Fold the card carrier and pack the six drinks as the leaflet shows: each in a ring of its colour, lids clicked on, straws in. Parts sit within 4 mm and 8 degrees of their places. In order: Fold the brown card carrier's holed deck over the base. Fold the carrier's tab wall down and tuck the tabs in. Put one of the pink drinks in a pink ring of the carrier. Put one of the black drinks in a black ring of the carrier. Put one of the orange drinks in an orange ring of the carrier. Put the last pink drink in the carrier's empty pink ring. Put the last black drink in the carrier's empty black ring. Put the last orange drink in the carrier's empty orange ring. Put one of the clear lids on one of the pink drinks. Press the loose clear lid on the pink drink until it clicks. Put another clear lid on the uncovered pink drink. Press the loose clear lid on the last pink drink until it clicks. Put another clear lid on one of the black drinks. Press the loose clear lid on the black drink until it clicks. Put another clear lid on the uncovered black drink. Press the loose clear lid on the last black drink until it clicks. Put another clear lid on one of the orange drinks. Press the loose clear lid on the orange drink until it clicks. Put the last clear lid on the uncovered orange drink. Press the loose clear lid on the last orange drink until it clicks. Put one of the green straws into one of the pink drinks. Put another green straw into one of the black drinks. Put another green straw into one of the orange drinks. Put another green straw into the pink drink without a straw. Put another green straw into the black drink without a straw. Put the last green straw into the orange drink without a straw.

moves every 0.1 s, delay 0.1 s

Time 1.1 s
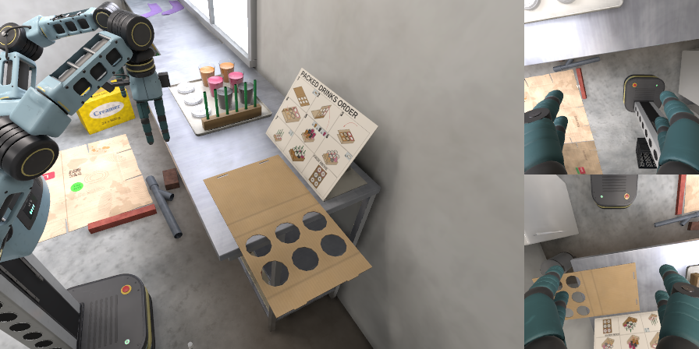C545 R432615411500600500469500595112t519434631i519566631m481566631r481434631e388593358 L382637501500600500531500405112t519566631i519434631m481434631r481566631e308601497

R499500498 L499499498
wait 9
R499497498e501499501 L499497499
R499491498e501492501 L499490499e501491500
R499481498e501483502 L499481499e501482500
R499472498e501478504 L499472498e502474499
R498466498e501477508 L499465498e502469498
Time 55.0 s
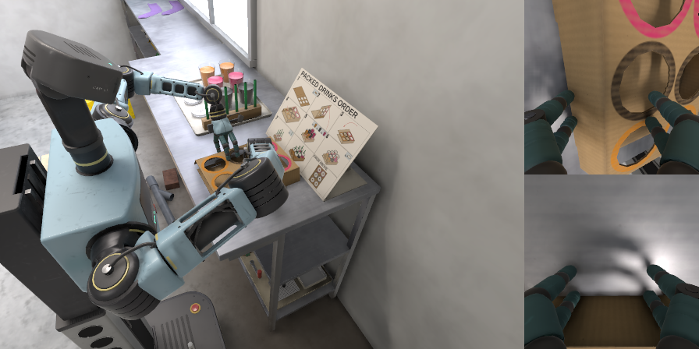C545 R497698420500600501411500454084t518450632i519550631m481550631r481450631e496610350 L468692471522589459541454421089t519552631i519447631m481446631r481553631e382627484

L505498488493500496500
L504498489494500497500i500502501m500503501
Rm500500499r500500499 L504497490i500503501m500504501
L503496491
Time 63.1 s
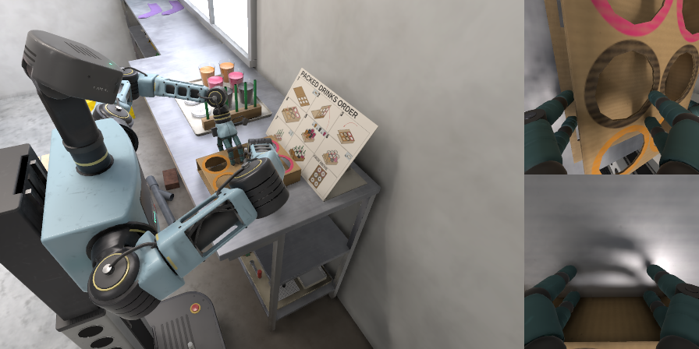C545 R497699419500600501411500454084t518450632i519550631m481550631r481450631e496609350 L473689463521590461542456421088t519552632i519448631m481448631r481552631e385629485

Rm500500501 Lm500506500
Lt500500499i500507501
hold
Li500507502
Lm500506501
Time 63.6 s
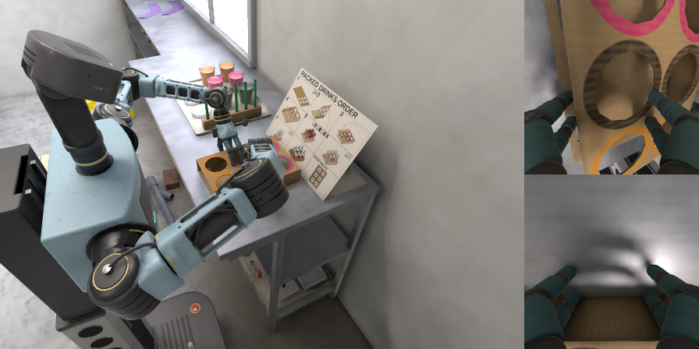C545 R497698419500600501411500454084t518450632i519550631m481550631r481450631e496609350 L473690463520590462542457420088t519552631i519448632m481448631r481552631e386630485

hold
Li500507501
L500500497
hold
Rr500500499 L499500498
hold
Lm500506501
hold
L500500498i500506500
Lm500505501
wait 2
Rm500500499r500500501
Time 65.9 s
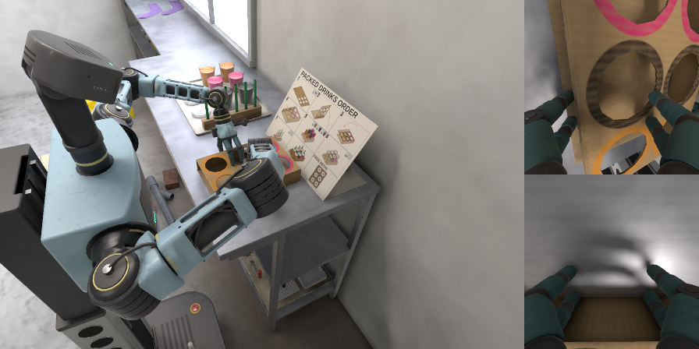C545 R497698420500600501411500454084t518450632i519550631m481550631r481450631e496609350 L472690463520590462542456420088t519552631i519448631m481448631r481553631e385629485

Lr500496501
hold
Rr500500499 L500501498501500500500
Lr500496500
L500502497502500501500
L500502497r500495500
L500502497
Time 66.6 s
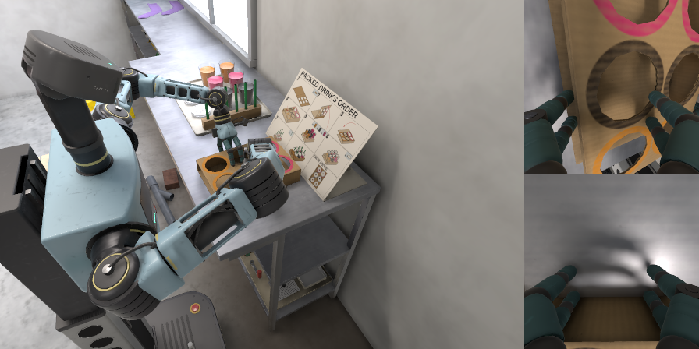C545 R497699420499600501411500454084t518450632i519550631m481550631r481450631e496610350 L472691464520591463542457420088t519552631i519448631m481448631r481553631e386630485

Lt500500501
Lr500494501
Lm500505500
Rr500500501 L500503497
hold
Rm500500499 Lr500493502
Rr500501500
L500502497i500504501m500504501
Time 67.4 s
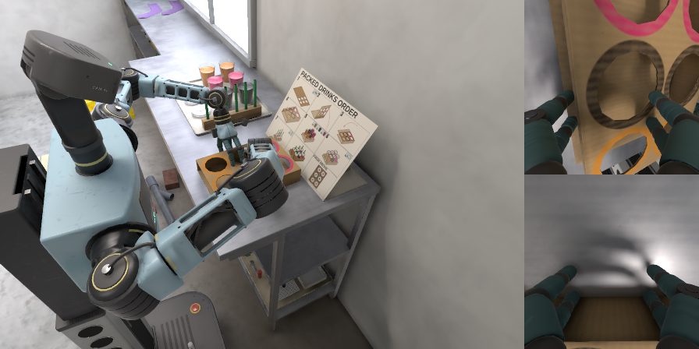C545 R497699420500600501411500454084t518450632i519550631m481550631r481450631e496610350 L472691464520590462542457420088t519552631i519448631m481448631r481553631e385630485

L499501498
L499500498500501500500
L499499499499501499500r500492502
L498497500498500499500t500500499r500492501
L497496502498500499500
L496495504498500499500t500496500i500509501m500509501r500491501
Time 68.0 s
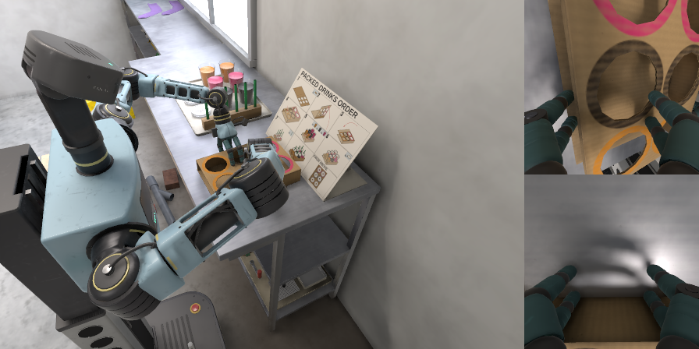C545 R497699420500600501411500454084t518450632i519550631m481550631r481450631e496610350 L472690464521590461542456421088t519552631i519448631m481448631r481551632e385629485

Rm500500501 L495494506t500500501i500501500m500501500r500500499
L495494507501500500500t500501500
L495495507502500501500t500502500m500497499r500504499
L496496506503500501500i500498500
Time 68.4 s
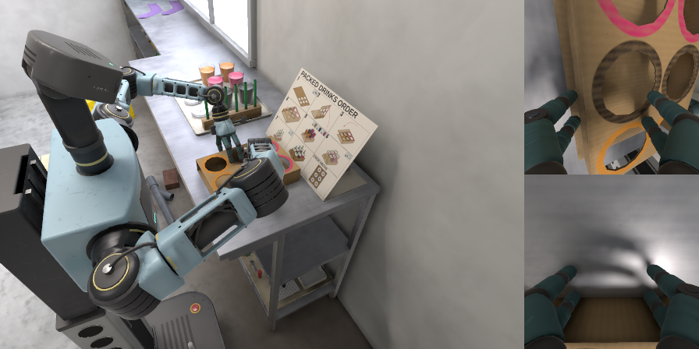C545 R497698420500600501411500454084t518450632i519550631m481550631r481450631e496610350 L471689466521589460541455421086t519552631i519450632m481450631r481549631e383628485

L497497504502500501500m500498500
Li500498499
Lr500501500
hold
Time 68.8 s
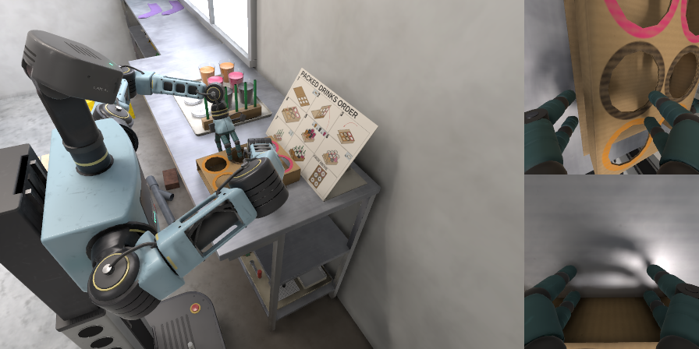C545 R497699420500600501411500454084t518450632i519550631m481550631r481450631e496610350 L470688468520590462542457420088t519552631i519448631m481448631r481551631e383628485

hold
L499490499
L499480500
R498500502 L498466501
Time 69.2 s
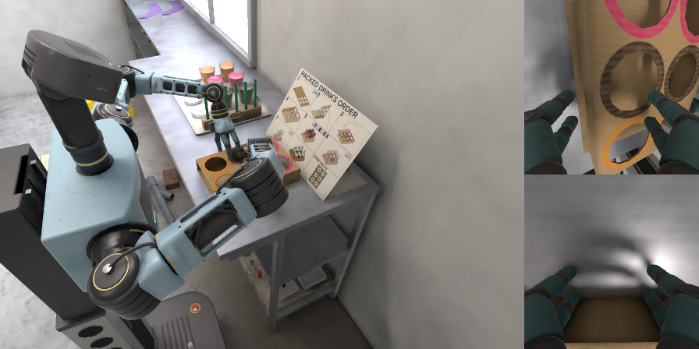C545 R497699420500600501411500454084t518450632i519550631m481550631r481450631e496610350 L470686468520590462542457420089t519552631i519448631m481448631r481552631e383627485

R496500506e498509505 L498457501
R492499512e496514509 L498454501501502500500
R489499518e492516513 L499457502502504500500
R487499522e489519517 L501461503505509501500
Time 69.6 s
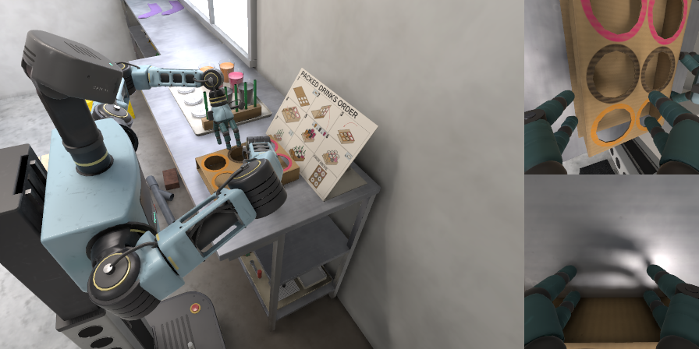C545 R495698423500600500411500454084t518450632i519550631m481550631r481450631e495613352 L470673469520590462541457419089t519552631i519448631m481448631r481552631e382625485

R486500524e487521517 L502464505508514501500
R487500522r500499500e487521516 L504467505511519501500
R489500519e487519515 L505471505512521501500e528502505
R491500515e488516513 L505474505513522501500e529502503
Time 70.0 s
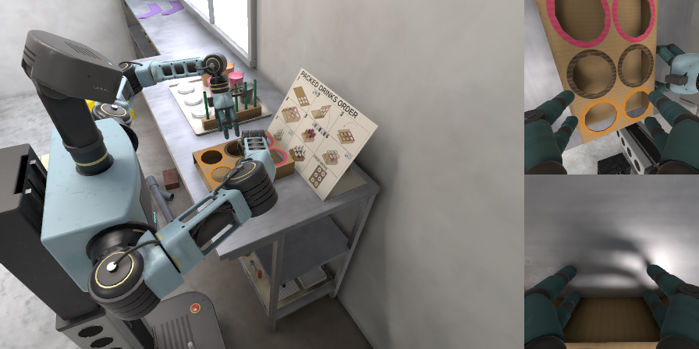C545 R492699431500600500411500454084t518450632i519550631m481550631r481450631e491619357 L470662471513594469526466410089t519552631i519448631m481448631r481552631e388626486

R493499512e491514510 L505476505513522501500e528499503
R495499507e493509507 L505478504513522502500e527500502
R496498504 L505479504513521502500e527500501
R499494499 L505481504513522501500
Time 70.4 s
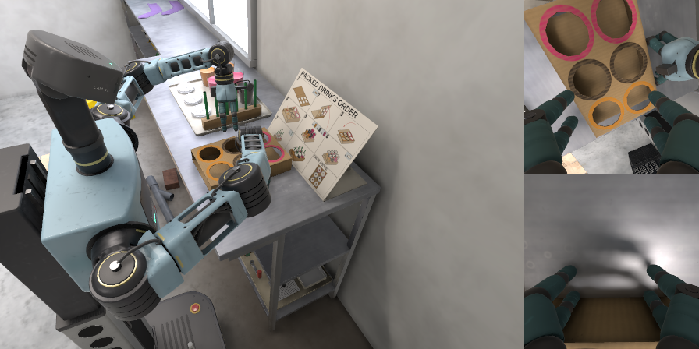C545 R490698434500600500411500454084t518450632i519550631m481550631r481450631e489622360 L472655473506598480504480402089t519552631i519448631m481448631r481552631e397626486

R501488495 L505482504513522501500
R503478491499500499500 L505483504513522501500
R503468489 L505484503513521501500
R502455486 L504486502511517501500e514492500
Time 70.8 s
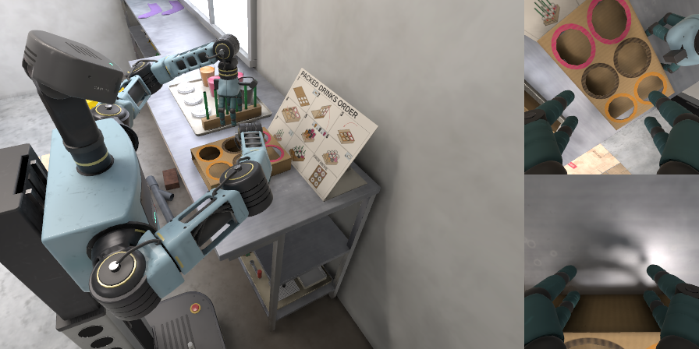C545 R491693432500600500411500454084t518450632i519550631m481550631r481450631e491618358 L474650475501600493480493402089t519552631i519448631m481448631r481552631e403626486

R500444484 L503490501508512501500e509492500
R498435482 L501494501505507501500
R495430481
R493428481
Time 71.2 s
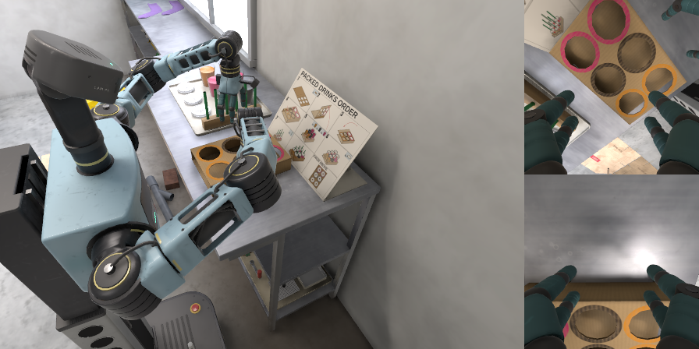C545 R491675428501600500411501454084t518450632i519550631m481550631r481450631e494607352 L475648476500600500470500405089t519552631i519448631m481448631r481552631e405623486

R492429481
R492437483
R493448486 L499499498
R495465490
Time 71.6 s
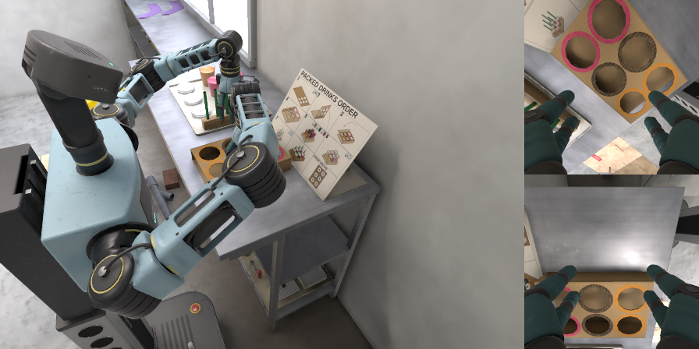C545 R488654423501600500411501454084t518450632i519550631m481550631r481450631e494596346 L475648476500600500470500405089t519552631i519448631m481448631r481552631e405623486

hold
hold
hold
hold
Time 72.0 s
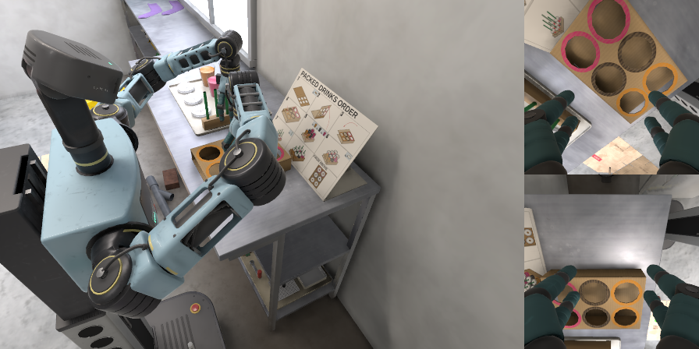C545 R488650422500600499411500454084t518450632i519550631m481550631r481450631e494594345 L475648476500600500470500405089t519552631i519448631m481448631r481552631e405623486

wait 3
R500499497
R500499496
hold
hold
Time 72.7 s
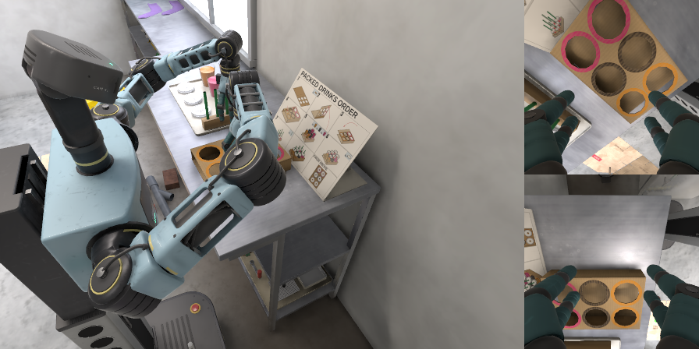C545 R488650421500600499411500454084t518450632i519550631m481550631r481450631e494594345 L475648476500600500470500405089t519552631i519448631m481448631r481552631e405623486

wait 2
L500498499
L500496499
hold
L499497498
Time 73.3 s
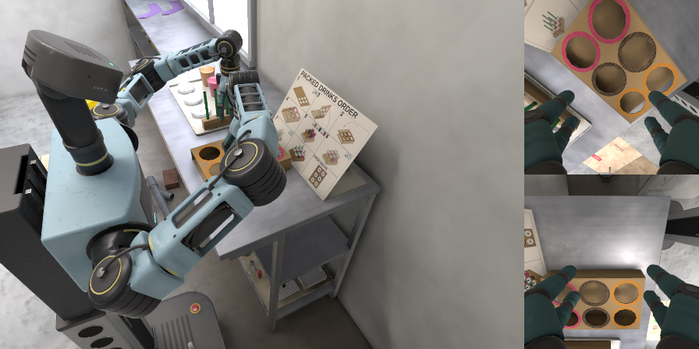C545 R488650421500600499411500454084t518450632i519550631m481550631r481450631e494594345 L475647476500600500470500405089t519552631i519448631m481448631r481552631e406623486

hold
hold
hold
B500501499
B498506495
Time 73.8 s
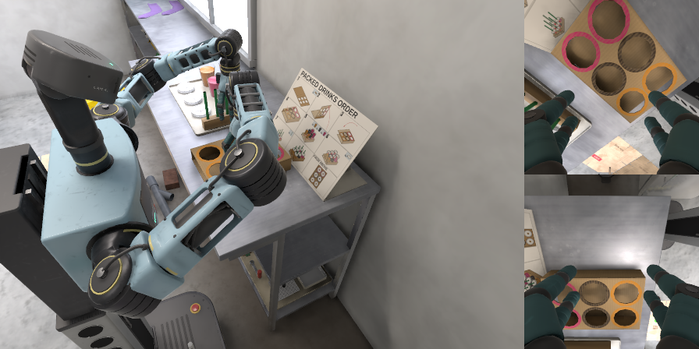C545 R488650421500600499411500454084t518450632i519550631m481550631r481450631e494594345 L475647476500600500469500405089t519552631i519448631m481448631r481552631e406623486

B494516486
B490528475
B486538466
B484546460
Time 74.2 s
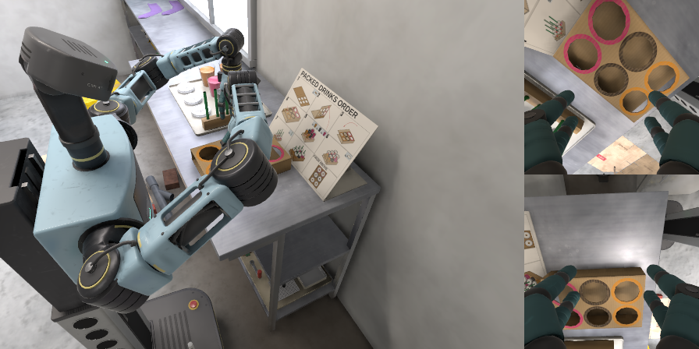C545 R485650423500600500408500460084t518450632i519550631m481550631r481450631e485594347 L475647479500600500463500407089t519552631i519448631m481448631r481552631e407623494

R497500502500500500500 B483552456
R499500500 B482554453
B482553453
B483550456
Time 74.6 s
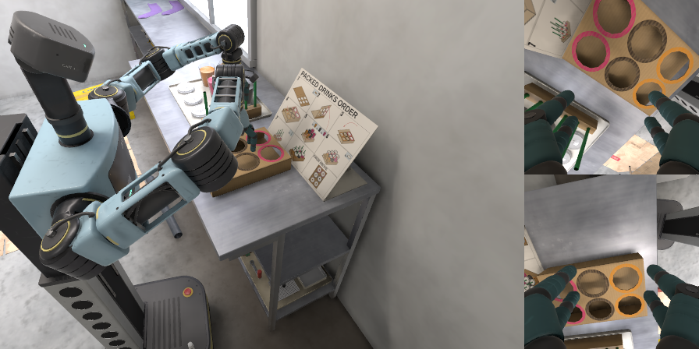C545 R477650431500600499404500473084t518450632i519550631m481550631r481450631e468594355 L476647488500600500451500413089t519552631i519448631m481448631r481552631e410623511

B485544462
B488535469
B492525478
B496513488
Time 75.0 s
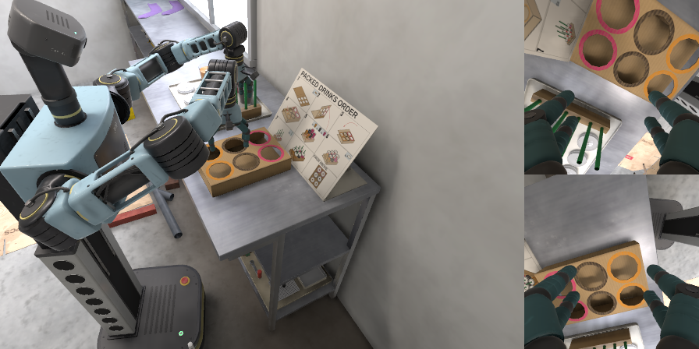C545 R473650437500600499402500482084t518450632i519550631m481550631r481450631e457594361 L477647493500600500443500418089t519552631i519448631m481448631r481552631e415623523

B496507493
B492512488
B484524475
B476537463
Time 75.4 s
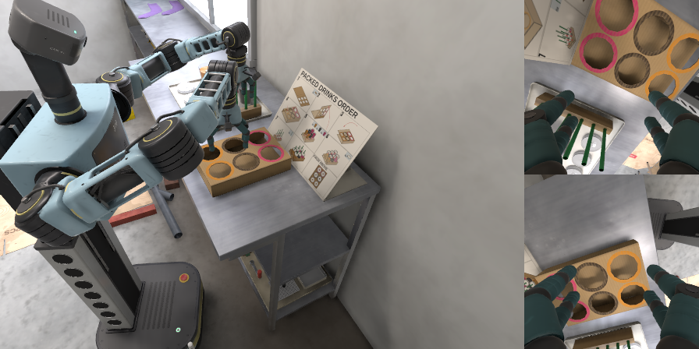C545 R472650436499600500401500487084t518450632i519550631m481550631r481450631e451594364 L478647492499600501439500421089t519552631i519448631m481448631r481552631e416623527

B471545456
B470549454
B472546455
B476539461
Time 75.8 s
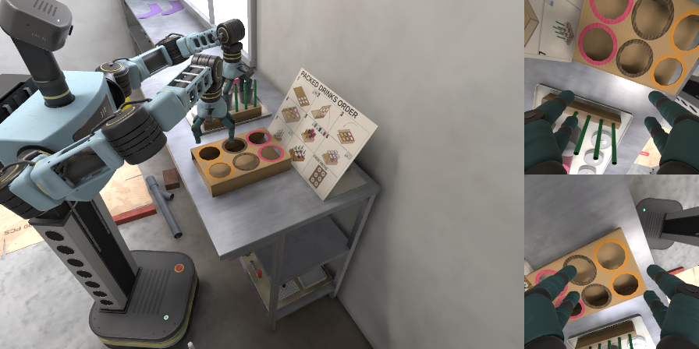C545 R461649445500600499400500500084t518450632i519550631m481550631r481450631e432594373 L474647499500600500429500430089t519552631i519448631m481448631r481552631e419623539

B482529471
B490516484
hold
hold
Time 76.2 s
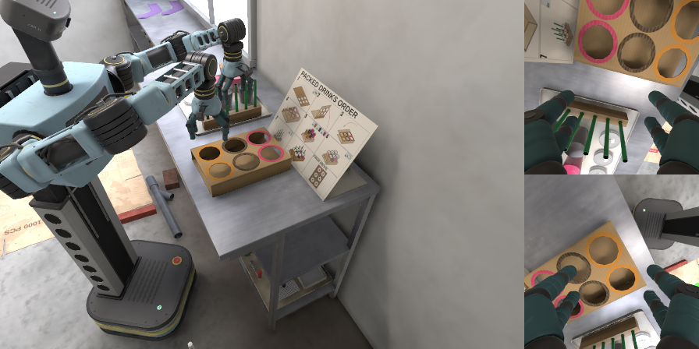C545 R458650447500600499400500506084t518450632i519550631m481550631r481450631e425594377 L475647501500600500425500434089t519552631i519448631m481448631r481552631e422623544

hold
hold
hold
hold
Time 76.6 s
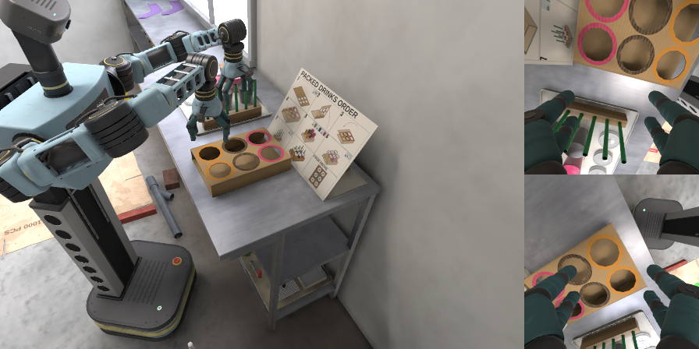C545 R458650446500600500400500505084t518450632i519550631m481550631r481450631e425594377 L475647500500600500425500434089t519552631i519448631m481448631r481552631e421623544

hold
hold
hold
hold
